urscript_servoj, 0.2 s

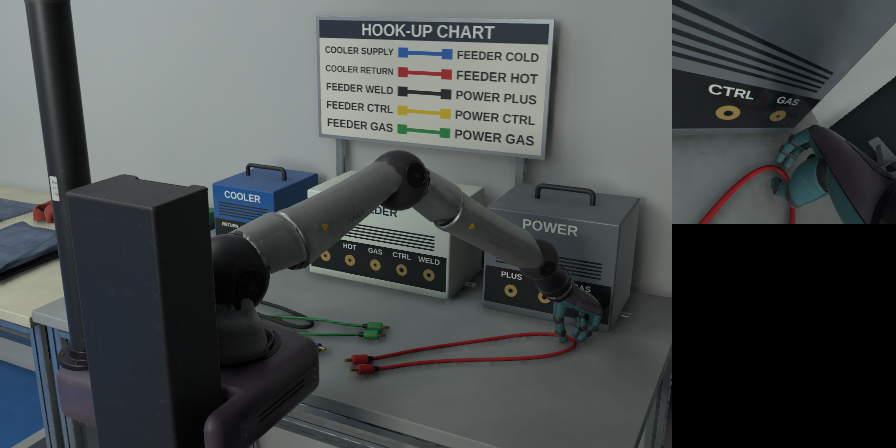R joints 17 78 -22 48 37 18 -5, 749 -324 835, 11 6 -99, 77 -63 5, 20, tips 15 29 124, 24 64 125, 6 65 125, -10 40 66, -21 39 60. Torso joints 734. Base. Camera -719 -634 1547, 82 48 -31, 50 -87 -2
servoj([0.3028, 1.3645, -0.3792, 0.8305, 0.6538, 0.3109, -0.0870])
rq_move(201)
set_thumb([0.015, 0.029, 0.124])
set_index([0.024, 0.064, 0.125])
set_middle([0.006, 0.065, 0.125])
set_ring([-0.010, 0.040, 0.066])
set_little([-0.021, 0.039, 0.060])
set_torso([0.734])
set_base([0.000, 0.000, 0.0000])

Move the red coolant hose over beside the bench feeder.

rq_move(223)
set_thumb([0.015, 0.034, 0.124])
set_index([0.024, 0.060, 0.125])
set_middle([0.006, 0.060, 0.125])
